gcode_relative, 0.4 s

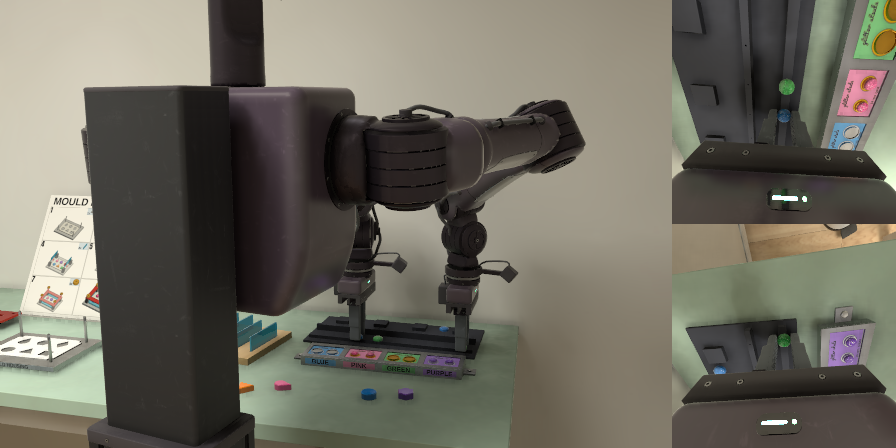R 546 -170 26, 0 0 -100, -99 -13 0, 19. L 520 39 26, 0 0 -100, -99 -12 0, 19. Base. Camera -723 -515 497, 89 43 -18, 43 -90 -1

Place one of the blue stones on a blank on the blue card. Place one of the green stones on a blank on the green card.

T1 G91 G1 X0.4 Y-0.5 Z11.4 A0.0 B0.0 C0.0 S16.0
T2 G91 G1 X-0.1 Y-0.8 Z11.6 A0.0 B0.0 C0.0 S16.0
